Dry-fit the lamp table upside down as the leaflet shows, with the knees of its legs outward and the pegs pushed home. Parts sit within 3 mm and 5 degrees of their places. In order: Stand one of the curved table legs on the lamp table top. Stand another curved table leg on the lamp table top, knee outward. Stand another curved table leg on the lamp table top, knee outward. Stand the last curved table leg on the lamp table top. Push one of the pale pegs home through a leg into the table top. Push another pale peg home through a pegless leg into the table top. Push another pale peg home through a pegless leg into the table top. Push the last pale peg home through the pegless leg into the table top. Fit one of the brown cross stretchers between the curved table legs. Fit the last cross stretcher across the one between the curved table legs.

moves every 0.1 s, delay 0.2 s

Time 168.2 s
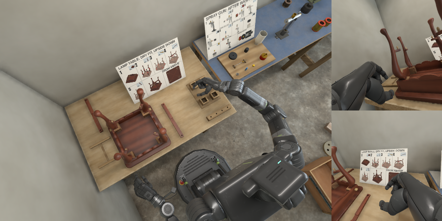C571 R545743362435571474453489588020t515522624i515571625m506543574r490540566l479539560e653745324 L463767242454563563566572477020t515478624i515428625m507457574r490459566l479461559e535737138

hold
hold
hold
hold
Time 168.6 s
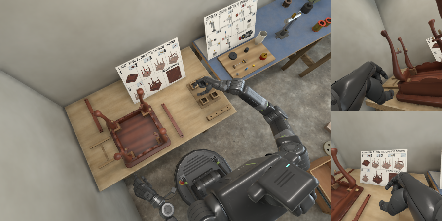C571 R545743362435571473453490588020t515522624i515571625m506543574r490540566l479539560e653745323 L462766242454563563566572477020t515478624i515428625m507457574r490459566l479461559e534735138

B500503497
B499515488
B499530476
L495502498500500499500 B498541468
